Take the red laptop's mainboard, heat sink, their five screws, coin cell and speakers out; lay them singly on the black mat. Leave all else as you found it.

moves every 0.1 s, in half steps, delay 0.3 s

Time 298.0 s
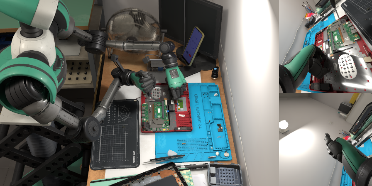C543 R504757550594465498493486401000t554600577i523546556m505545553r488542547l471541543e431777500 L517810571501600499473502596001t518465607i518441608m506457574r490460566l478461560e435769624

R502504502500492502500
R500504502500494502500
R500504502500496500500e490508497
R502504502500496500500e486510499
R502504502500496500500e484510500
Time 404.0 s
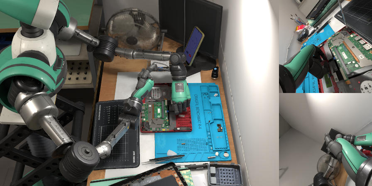C543 R482746546470463588595485527000t554600577i523546556m505545553r487542546l471540543e436737431 L519806544499600502502498600001t518465607i518441608m506457574r490460566l478461560e448762601

R495500488
hold
hold
hold
hold
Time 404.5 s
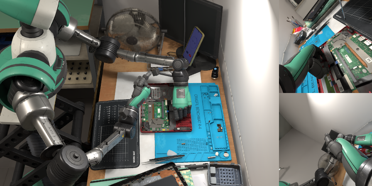C543 R479746539469464588595485527000t554600577i523546556m505545553r487542546l471540543e432735427 L519809541499600502505498600001t518465607i518441608m506457574r490460566l478461560e449762599

hold
hold
R498498500
hold
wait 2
L498502500
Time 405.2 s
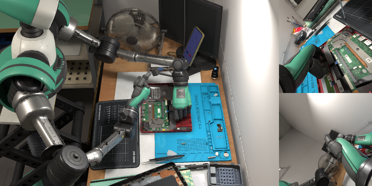C543 R479746539469463588595484527000t554600577i523546556m505545553r487542546l471540543e432735427 L519809541499600502505498600001t518465607i518441608m506457574r490460566l478461560e449762599

L498506500
L500510500
L500500500
hold
hold
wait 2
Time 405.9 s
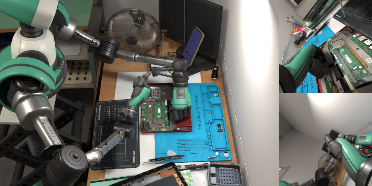C543 R479746539469463588595484527000t554600577i523546556m505545553r487542546l471540543e432735427 L519809541499600502505498600001t518465607i518441608m506457574r490460566l478461560e449762599

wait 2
L500502500
L500506500
L500508500
L500510500
Li500500501
hold
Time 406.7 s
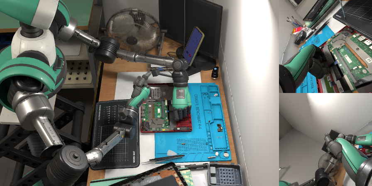C543 R478746539469463588595484527000t554600577i523546556m505545553r487542546l471540543e432735427 L519810541500600502505498600001t518465606i518442607m506457574r490460566l478461560e449762599

L498510502
hold
Li500498502
Li499498502
Li499498503
R500498500 Lt500501501
R500494500
R504496502500506500500 L500512502i499497503
R511498505500514500500
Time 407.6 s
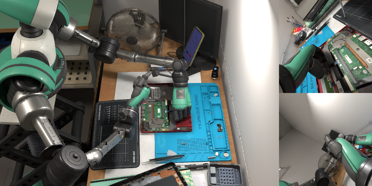C543 R478746539469463588595484527000t554600577i523546556m505545553r487542546l471540543e432735427 L519810541500600501505499600000t517464606i518442607m506457574r490460566l478461560e449762599

R517502510500528500500
R528504515500542500500 Li499496503
R536506517502558500500
R544508520502572500500e504566536 Lt500502500
R550510517502582502500e514578555 Li499496504
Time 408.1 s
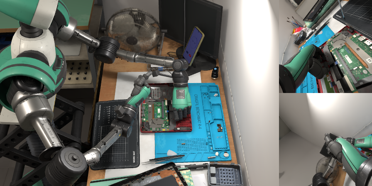C543 R482746540485463592598484509000t554600577i523546556m505545553r487542546l471540543e431739427 L519810541500600501505499600000t518464606i518442607m506457574r490460566l478461560e449762599

R554512517500586504500e521586574 Li499495504
R553514511500588504500e521592592 Lt500499500
R553514509500588502500e521588612
R551514503502588502500e519580627 Li498495504
R548512501502588502500e518566637 L498510502
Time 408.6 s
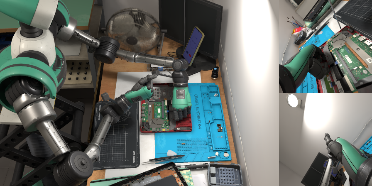C543 R495748544540463584586484452000t554600577i523546556m505545553r487542546l471540543e433754437 L519810541500600501505499600001t517466606i519442607m506457574r490460566l478461560e449762599

R544510496502588502500e516550639 Li498494504
R535508492502586502500e514532639 L500512502i498494504
R523506488502578502500e503522626
R513502485502568502500e487520610
R507500485502552502500e479518587
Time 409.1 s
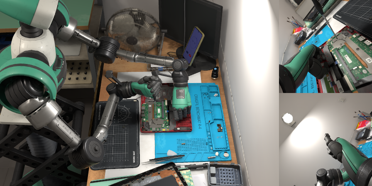C543 R508751542586463534530485406000t554600577i523546556m505545553r487542546l471540543e437771468 L519809541500600501505499600001t518465606i518442608m506457574r490460566l478461560e449762599

R505502487500536502500e478512564 Li498494504
R503502494e481510534
R502502500500500500500e483510510
R500504502500490500500e485510493 L500510500
R500504502500486500500
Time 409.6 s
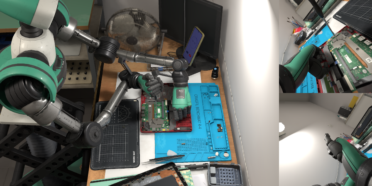C543 R511752537593463491484485402000t554600577i523546556m505545553r487542546l471540543e433777494 L519809541500600501505499600001t518465606i518441608m506457574r490460566l478461560e449762599

R500504502500488500500
Li498494504
R502500502
hold
hold
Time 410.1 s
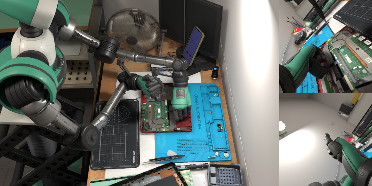C543 R510753538593463498493485401000t554600577i523546556m505545553r487542546l471540543e431778491 L519809541500600501505499600001t518465606i518441608m506457574r490460566l478461560e449762599

R502502502 Li498494505
R501508506
R501512508
R501514510
R503510508 Li498494504
R502506504
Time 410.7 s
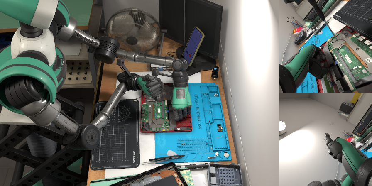C543 R511753539593463498492485401000t554600577i523546556m505545553r487542546l471540543e431778492 L519809541500600501505499600001t518465606i518441608m506457574r490460566l478461560e449762599

hold
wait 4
R504502498
Li498493503
hold
hold
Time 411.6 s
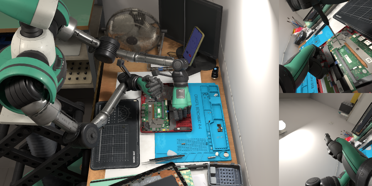C543 R510755540593463498493485401000t554600577i523546556m505545553r487542546l471540543e431778494 L519809541500600501505499600001t518465606i518441608m506457574r490460566l478461560e449762599

R502500500
hold
R502502498
R502504498 Li498494504
R502506496
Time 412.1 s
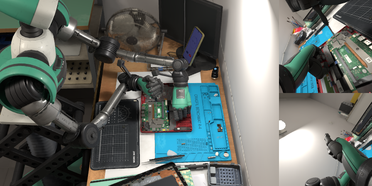C543 R511755540593463498493485401000t554600577i523546556m505545553r487542546l471540543e431778494 L519809541500600501505499600001t518465606i518441608m506457574r490460566l478461560e449762599

R502506496
R502506496
R502506496
R502508496
R502508496
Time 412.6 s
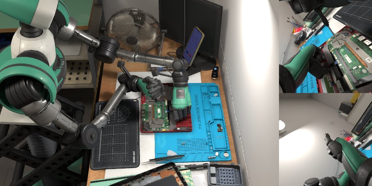C543 R511756540593463498493485401000t554600577i523546556m505545553r487542546l471540543e430778493 L519809541500600501505499600001t518465606i518441608m506457574r490460566l478461560e449762599

R500506496
R500506496
R502506496
R502500500 Li498495504
L500512500
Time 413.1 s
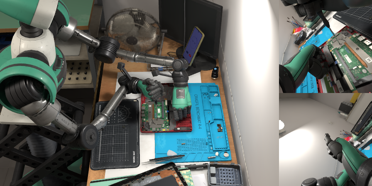C543 R511758539593463498493485401000t554600577i523546556m505545553r487542546l471540543e430779492 L519809541500600501505499600001t518465606i518441608m506457574r490460566l478461560e449762599

hold
hold
Li498494505
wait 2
R502498500
R502494500
R502494496500506500500
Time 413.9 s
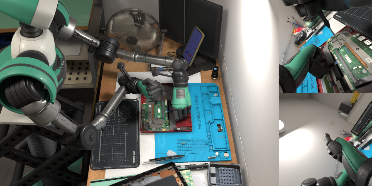C543 R511758539593463498493485401000t554600577i523546556m505545553r487542546l471540543e430779493 L519809541500600501505499600001t518465606i518441608m506457574r490460566l478461560e449762599

R501496492500512500500
R501498494500516500500
R502500496500516502500e514490519
Li498494504
R502502500500500500500
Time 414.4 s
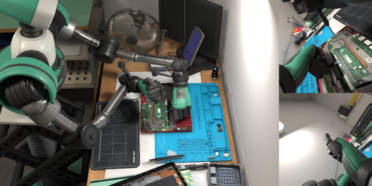C543 R510757537593463492486485402000t554600577i523546556m505545553r487542546l471540543e430778495 L519809541500600501505499600001t518465606i518441608m506457574r490460566l478461560e449762599

R502504500502492500500 L500512500
R500504502500492500500
R502504502500492500500
R502504502500492500500
R502504502500492500500
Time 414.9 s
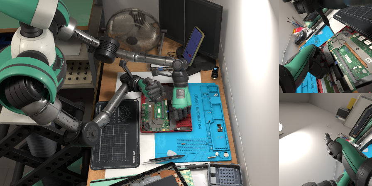C543 R510757537593463492485486402000t554600577i523546556m505545553r487542546l471540543e431778495 L519809541500600501505499600001t518465606i518441608m506457574r490460566l478461560e449762599

R500504502500494500500
R502504502500496500500
R502504500500496500500 Li499494503
R502504500500496500500
hold
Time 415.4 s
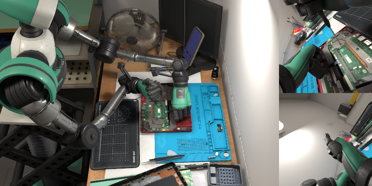C543 R510758538593463497491486401000t554600577i523546556m505545553r487542546l471540543e430778493 L519809541500600501505499600001t518465606i518441608m506457574r490460566l478461560e449762599

hold
R502498500 Li498494504
R502492498500502500500
R502490496500508500500
R499494494500514500500
R499498494500516500500
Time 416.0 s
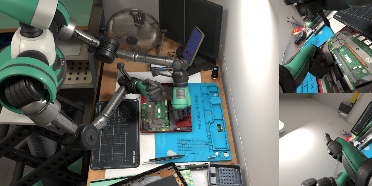C543 R510758538593463498493486401000t554600577i523546556m505545553r487542546l471540543e430778492 L519809541500600501505499600001t518465606i518441608m506457574r490460566l478461560e449762599

R502500496500514500500
R502500498500506500500
R502502500500498500500
R502504502500492500500e503500488
R502504502500492500500
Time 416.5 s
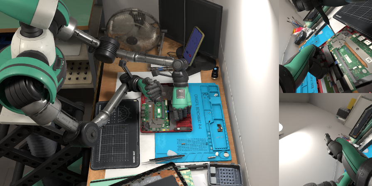C543 R510756537592463488482486403000t554600577i523546556m505545553r487542546l471540543e431778496 L519809541500600501505499600001t518465606i518441608m506457574r490460566l478461560e449762599

R502504502500492500500
R500504502500492500500
R500504502500494500500
R502504500500494502500
R502504502500494502500
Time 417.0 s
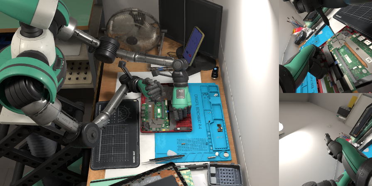C543 R510757538593463494488486402000t554600577i523546556m505545553r487542546l471540543e431778493 L519809541500600501505499600001t518465606i518441608m506457574r490460566l478461560e449762599

R502504500500496500500
R500502500500498500500
Li498494505
R502502500
hold
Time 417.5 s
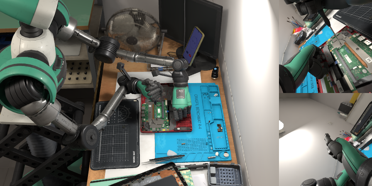C543 R510758538593463498492486401000t554600577i523546556m505545553r487542546l471540543e430778492 L519809541500600501505499600001t518465606i518441608m506457574r490460566l478461560e449762599

hold
R504506500
R506508499
R506512499
R506512499
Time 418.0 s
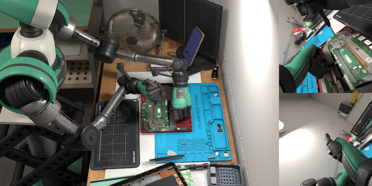C543 R510758538593463498493486401000t554600577i523546556m505545553r487542546l471540543e430778492 L519809541500600501505499600001t518465606i518441608m506457574r490460566l478461560e449762599

L500512500i499494503
hold
hold
R504512500
R502512500502496496500
R502510500502490496500 Li499495504
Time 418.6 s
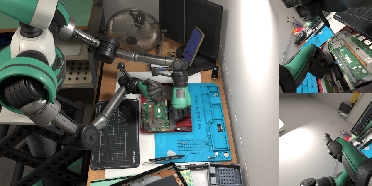C543 R511758538594465498493485401000t554600577i523547557m505545553r487542546l471540544e430778492 L519809541500600501505499600001t518465606i518441608m506457574r490460566l478461560e449762599

R500510502500486496500
R498512504500482496500
R499512506502480496500
R498510504502478496500
R498512504502478496500 Li498495503
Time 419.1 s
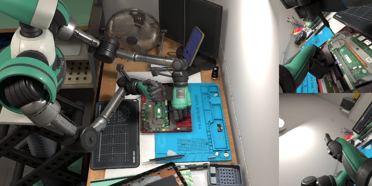C543 R511758540593465507501485401000t554600577i523547557m505545553r487542546l471540544e430779488 L519809541500600501505499600001t518465606i518441608m506457574r490460566l478461560e449762599

R498512504502478496500
R499512506502478498500
R496512504502478498500 L500512500
R496512504502478496500
R496512504502476496500
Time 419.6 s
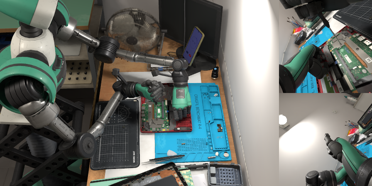C543 R510759542590465524520485403000t554600577i523547557m505545553r487542546l471540544e428779481 L519809541500600501505499600001t518465606i518441608m506457574r490460566l478461560e449762599

R498512504502476498500
R498512504502478498500 Li499496503
R498512502502482496500
R498512502502486496500
R500514500502492498500
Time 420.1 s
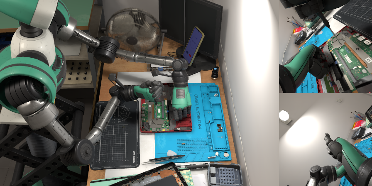C543 R509759544585465539536485408000t554600577i523547557m505545553r487542546l471540544e428779475 L519809541500600501505499600001t518465606i518441608m506457574r490460566l478461560e449762599

hold
hold
R502512498
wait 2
R500514498504496498500
R500514500502490498500
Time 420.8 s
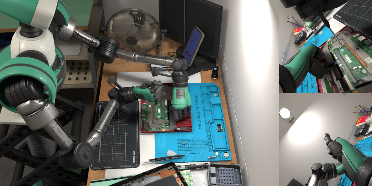C543 R509759545582465546543485411000t554600577i523547557m505545553r487542546l471540544e427778470 L519809541500600501505499600001t518465606i518441608m506457574r490460566l478461560e449762599

R498514502502484498500
R498512502502482498500 L500514500
R496512502504478498500
R496514502504478498500
R496514502504478498500
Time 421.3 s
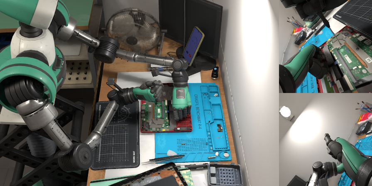C543 R508759545577465553551485415000t554600577i523547557m505545553r487542546l471540544e427777467 L519809541500600501505499600001t518465606i518441608m506457574r490460566l478461560e449762599

R496514502502478498500
R496512502502478498500
R496512500504478498500
R494514501504478498500
R494514503504478500500
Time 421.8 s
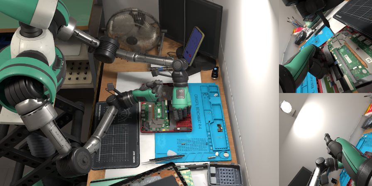C543 R506759547566465566565484426000t554600577i523547557m505545553r487542546l471540544e427774459 L519809541500600501505499600001t518465606i518441608m506457574r490460566l478461560e449762599

R496514502502478500500
R496512500504478500500
R496512500504480500500
R498514500504486500500
hold
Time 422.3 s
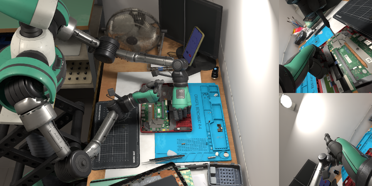C543 R504759548553465577578484439000t554600577i523547557m505545553r487542546l471540544e428770453 L519809541500600501505499600001t518465606i518441608m506457574r490460566l478461560e449762599

hold
R502512498504498500500 Li498495504
R502510498
R500508496
hold
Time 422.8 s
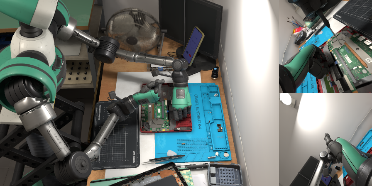C543 R503759549548465580581484444000t554600577i523547557m505545553r487542546l471540544e428769451 L519809541500600501505499600001t518465606i518441608m506457574r490460566l478461560e449762599

R500506496
hold
hold
R500506500502492500500
R496506500502484500500
R494506501502472500500
